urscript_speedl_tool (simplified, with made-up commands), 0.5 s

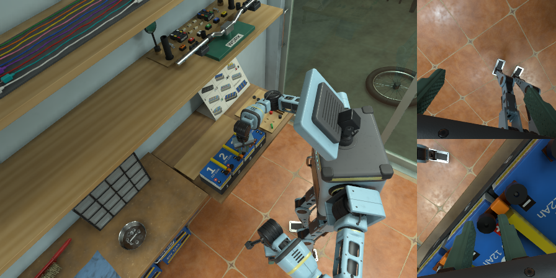R 15 1346 914, 0 100 0, -97 0 -24, 30. L 80 1244 341, 0 100 0, -5 0 100, 104. Base. Camera 1474, -11 79 60, 99 14 0

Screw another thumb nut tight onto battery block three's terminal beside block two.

right: speedl(in_tool([0.000, -0.001, -0.001, 0.00, 0.01, -2.13]), a=5)
right: rq_move(185)
left: speedl(in_tool([0.000, 0.000, 0.000, 0.00, 0.00, 0.00]), a=5)
left: rq_move(14)
set_base([0.000, 0.000, 0.000])
